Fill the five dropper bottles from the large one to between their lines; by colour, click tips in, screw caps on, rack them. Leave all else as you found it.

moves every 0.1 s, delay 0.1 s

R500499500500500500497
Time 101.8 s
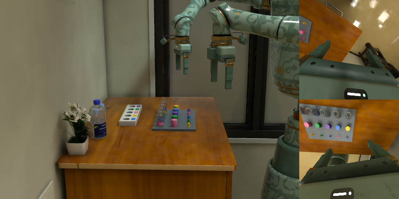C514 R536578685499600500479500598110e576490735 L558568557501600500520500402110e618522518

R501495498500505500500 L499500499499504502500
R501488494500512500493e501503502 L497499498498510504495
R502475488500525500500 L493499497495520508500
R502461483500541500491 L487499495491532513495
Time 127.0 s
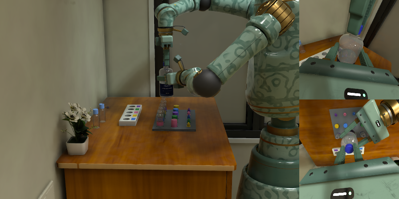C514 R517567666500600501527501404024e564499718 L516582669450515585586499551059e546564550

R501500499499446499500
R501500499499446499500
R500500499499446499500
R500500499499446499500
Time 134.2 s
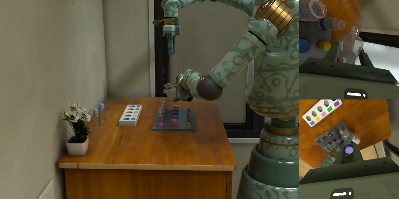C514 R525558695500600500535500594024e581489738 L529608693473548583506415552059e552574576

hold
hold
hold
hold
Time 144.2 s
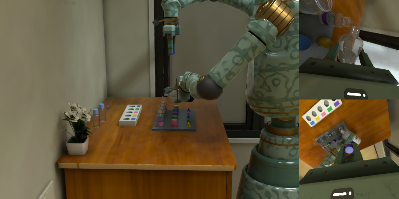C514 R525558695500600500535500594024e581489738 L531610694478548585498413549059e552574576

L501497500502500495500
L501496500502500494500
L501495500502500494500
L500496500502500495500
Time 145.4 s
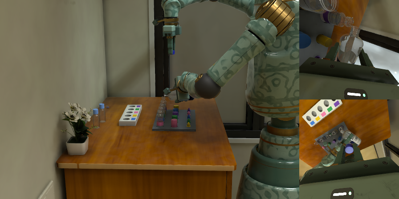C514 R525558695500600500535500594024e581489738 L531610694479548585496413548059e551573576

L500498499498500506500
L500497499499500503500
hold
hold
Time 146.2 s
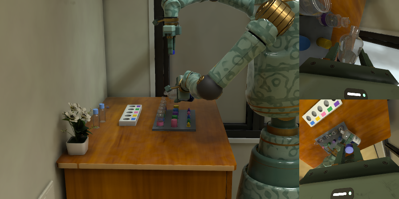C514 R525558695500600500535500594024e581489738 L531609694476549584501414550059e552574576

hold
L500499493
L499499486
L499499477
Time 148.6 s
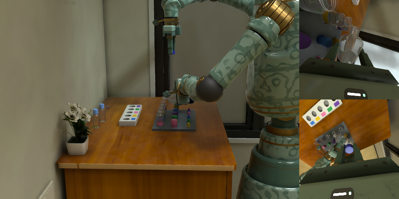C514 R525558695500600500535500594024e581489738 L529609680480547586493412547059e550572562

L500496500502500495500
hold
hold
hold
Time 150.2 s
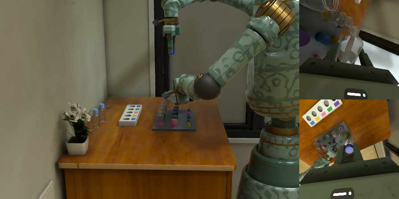C514 R525558695500600500535500594024e581489738 L529608680484546587486412545059e548570562

hold
hold
L501498500
L501498500500500499500
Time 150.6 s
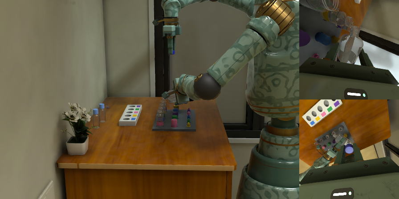C514 R525558695500600500535500594024e581489738 L529608680484546587486412545059e548570562

hold
hold
hold
hold
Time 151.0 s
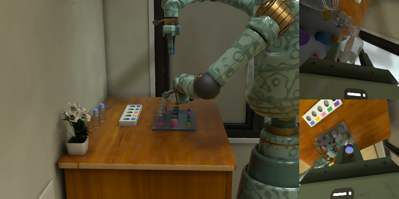C514 R525558695500600500535500594024e581489738 L530608680484547587485412545059e547569562

hold
L500501500499500503500
L500503500498500507500
L501503500497500509500
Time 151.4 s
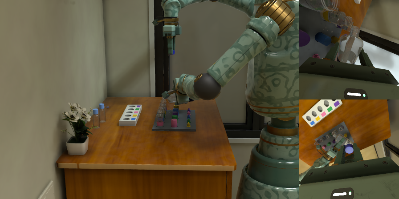C514 R525558695500600500535500594024e581489738 L529609680482547586490412546059e548570562

L500500499497500509500
L500498499498500506500
L501497500499500503500
hold
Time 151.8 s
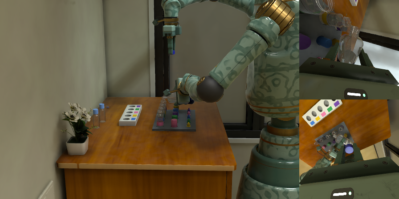C514 R525558695500600500535500594024e581489738 L529609680477548585498413549059e550572562

hold
hold
hold
hold
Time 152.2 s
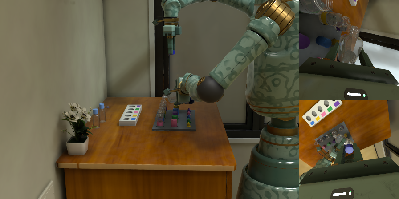C514 R525558695500600500535500594024e581489738 L529609680477548585499413549059e550572562

hold
hold
L499499493
L499499485
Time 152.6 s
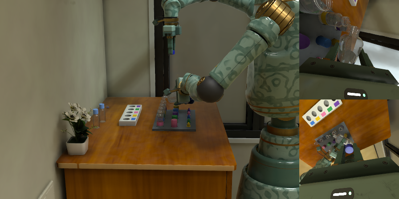C514 R525558695500600500535500594024e581489738 L529609679477548585498413549059e550572561

L498499477
L498499473
L498499476
L499499483
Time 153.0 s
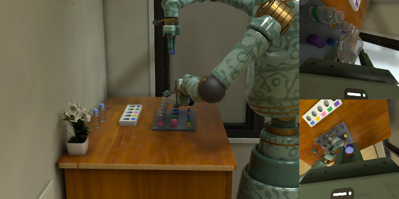C514 R525558695500600500535500594024e581489738 L528609670477548585498413549059e550570554

L500499491500500501500
L500499497
hold
hold
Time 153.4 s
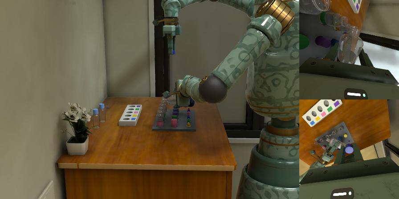C514 R525558695500600500535500594024e581489738 L528608667477548585499413549059e550569550

hold
hold
hold
hold
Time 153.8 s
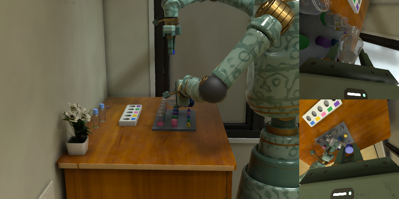C514 R525558695500600500535500594024e581489738 L528609667477548585499413549059e550569550

L501501499501500497500
L500502499502500495500
L500501499502500494500
L500499500502500494500
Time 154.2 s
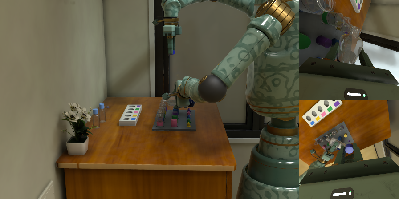C514 R525558695500600500535500594024e581489738 L528609667480548586494412547059e549568549

L501498500502500495500
L501497500502500495500
L501496500502500495500
L500495500502500495500
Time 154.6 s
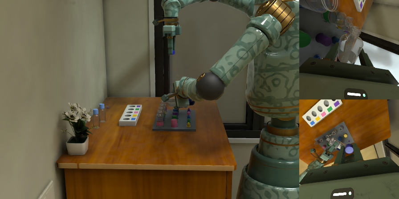C514 R525558695500600500535500594024e581489738 L528609667483547587488412545059e548567549

hold
hold
L501499500
L501499500501500499500
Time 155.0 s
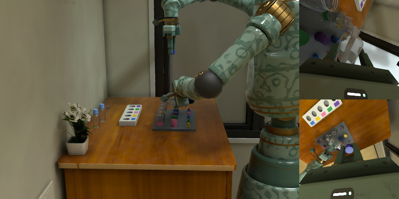C514 R525558695500600500535500594024e581489738 L528608667485547587485412544059e547565549

hold
hold
hold
hold
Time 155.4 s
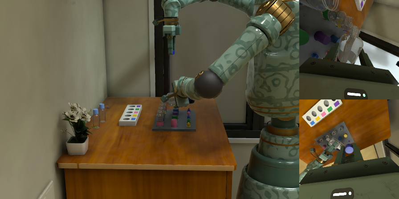C514 R525558695500600500535500594024e581489738 L528608667485546588484412544059e547565549

hold
hold
L501498500500500499500
hold
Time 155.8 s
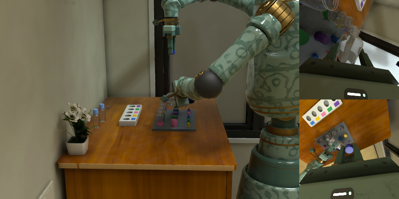C514 R525558695500600500535500594024e581489738 L528608667485546587483412544059e546565549

hold
L500499499
hold
L500499500501500499500
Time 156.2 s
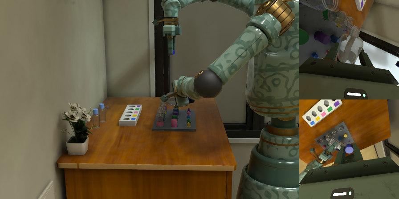C514 R525558695500600500535500594024e581489738 L528608667485546587483412544059e546564549

hold
hold
hold
L501498500
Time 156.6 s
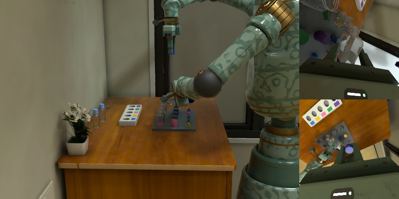C514 R525558695500600500535500594024e581489738 L528608667486546588482412543059e546564549

hold
L500499499500500499500
L500499499
L500499500500500500500
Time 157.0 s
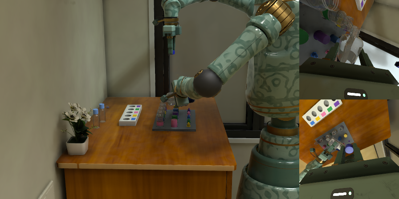C514 R525558695500600500535500594024e581489738 L528607667486546588482412543059e546564549

L501501500499500504500
L501504500498500508500
L501503500497500509500
L501501500497500509500
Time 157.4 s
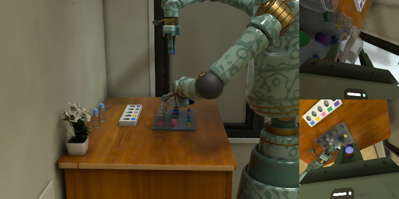C514 R525558695500600500535500594024e581489738 L528609667482547586490412546059e548567549

L501498500498500507500e508508500
L501497500499500504500
L500497499
hold
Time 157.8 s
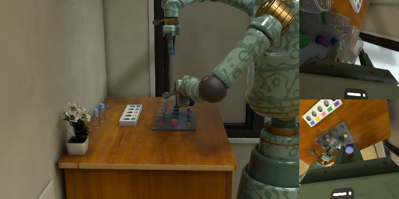C514 R525558695500600500535500594024e581489738 L528608667479548585496412548059e550569549

hold
hold
hold
hold
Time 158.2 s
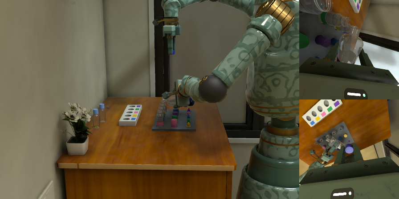C514 R525558695500600500535500594024e581489738 L528608667479547585496412548059e550569549

L500499494
L499499486
L499499477
L498499472
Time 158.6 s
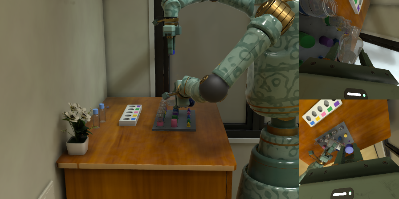C514 R525558695500600500535500594024e581489738 L527608663479547585496412548059e550568546

L498500475
L499500482
L500499491
L500499497499500500500
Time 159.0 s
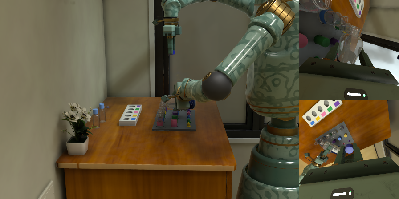C514 R525558695500600500535500594024e581489738 L526608653479547585496412548059e551564538

hold
hold
hold
hold
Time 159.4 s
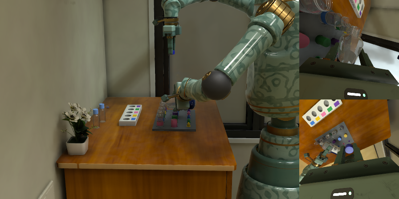C514 R525558695500600500535500594024e581489738 L526608653479548585496413549059e551563537

hold
hold
L501501500501500498500
L500502501502500495500
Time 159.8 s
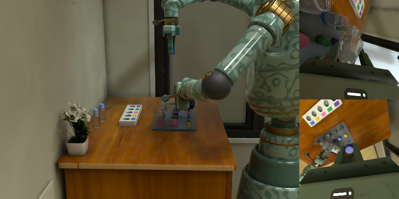C514 R525558695500600500535500594024e581489738 L527608653479548585495412548059e551563537

L500501501503501494500
L501499500502501495500
L501498499502500495500
L500496499502500494500
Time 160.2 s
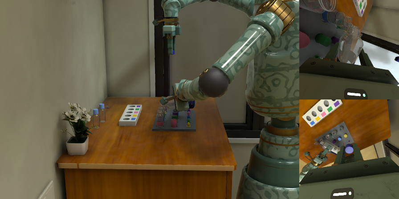C514 R525558695500600500535500594024e581489738 L527609653483547587489412546059e549561538

L500496500502500494500
L500496500502500495500
L501497500501500497500
hold
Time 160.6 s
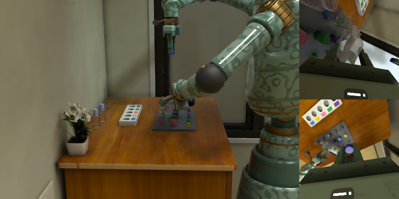C514 R525558695500600500535500594024e581489738 L526607653487546588482412543059e546558538

hold
hold
L500499500501500499500
hold
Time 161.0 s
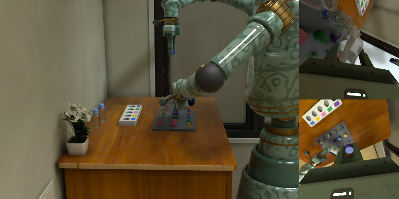C514 R525558695500600500535500594024e581489738 L526607653487546588481412543059e546557538

hold
hold
hold
hold
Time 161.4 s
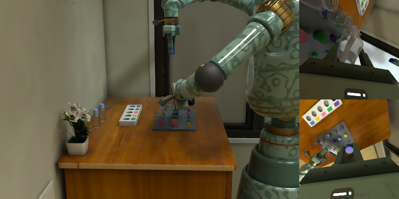C514 R525558695500600500535500594024e581489738 L526607653487545588481412543059e545557538

L501499500500500499500
hold
L500498500
hold
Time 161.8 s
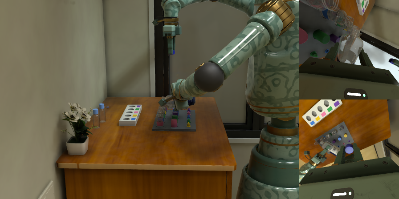C514 R525558695500600500535500594024e581489738 L526607653488546588480412543059e545557538

hold
hold
L501499499
L501499499501500499500
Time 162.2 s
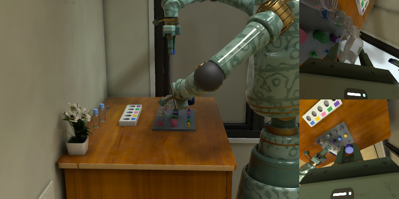C514 R525558695500600500535500594024e581489738 L526607653488546588480412543059e545557538

hold
hold
hold
hold
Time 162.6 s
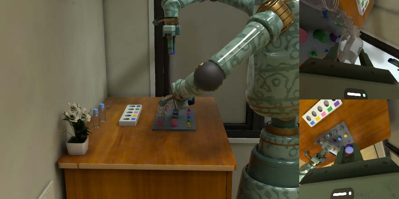C514 R525558695500600500535500594024e581489738 L526607653488545588479412542059e545556538

hold
hold
L501501500499500503500
L501503500497500508500
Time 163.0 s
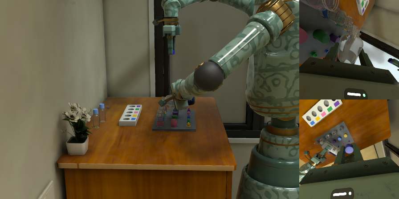C514 R525558695500600500535500594024e581489738 L526607653487545588481412543059e545557538

L501503500496500510500
L500501500497500509500
L500499500498500507500
L500497500499500504500
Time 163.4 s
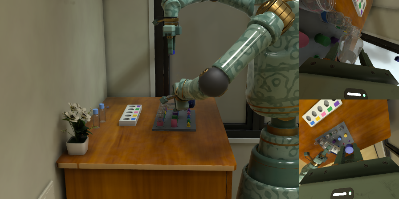C514 R525558695500600500535500594024e581489738 L526608653481548586493412547059e549562537

hold
hold
hold
hold
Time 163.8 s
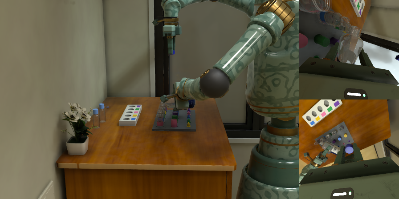C514 R525558695500600500535500594024e581489738 L526608653481547586494412547059e549562537

hold
hold
L501499493
L500499485
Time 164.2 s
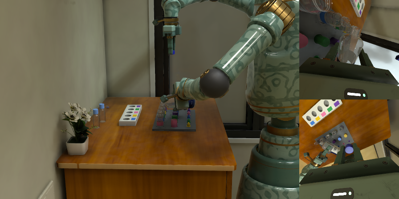C514 R525558695500600500535500594024e581489738 L526608652481548586494412547059e550561536

L499500477
L498499472500500500500
L498499475
L499499482
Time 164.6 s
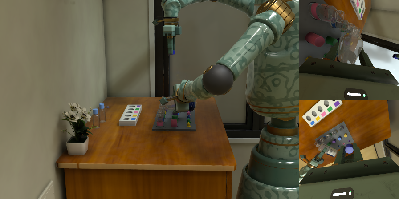C514 R525558695500600500535500594024e581489738 L525608642481548586494412547059e551556528

L500499491
hold
hold
hold
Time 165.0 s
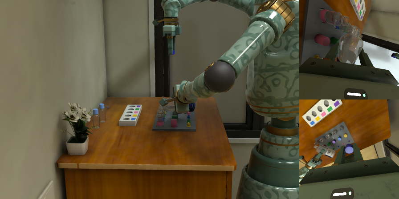C514 R525558695500600500535500594024e581489738 L525608639481548586494412547059e551555526

hold
hold
hold
hold
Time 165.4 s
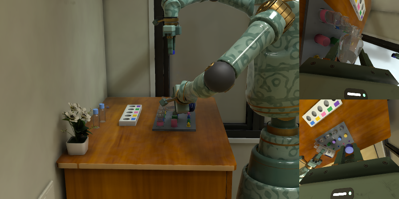C514 R525558695500600500535500594024e581489738 L525608639481548586494412547059e551555526

L501501500501499498500
L501503500502499496500
L500501500502500495500
L500499500502500494500
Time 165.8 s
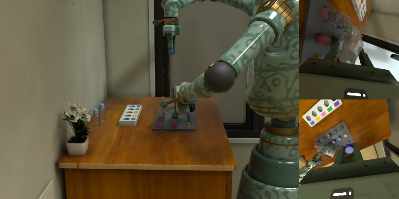C514 R525558695500600500535500594024e581489738 L525609639482547586490412546059e551555527

L500497499502500494500
L500496499502500494500
L500496500502500494500
L500496500502500495500
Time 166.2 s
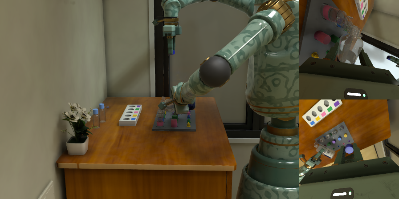C514 R525558695500600500535500594024e581489738 L525607639486546588481412543059e547550528

L501497500501500497500
hold
hold
L500499500
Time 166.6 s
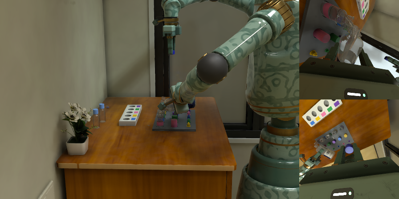C514 R525558695500600500535500594024e581489738 L525607639488545588478412542059e546548528

L500499500500500499500
hold
hold
L500499500
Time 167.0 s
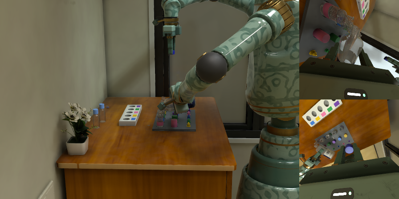C514 R525558695500600500535500594024e581489738 L525607639488546588477412542059e545548528

hold
L501499500501500499500
hold
hold
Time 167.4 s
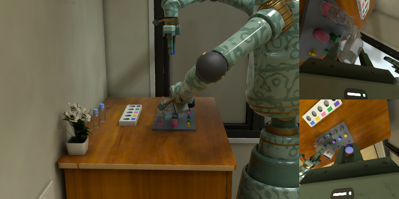C514 R525558695500600500535500594024e581489738 L525607639488545589477412542059e545547528

L500498500
hold
L500499500500500499500
hold
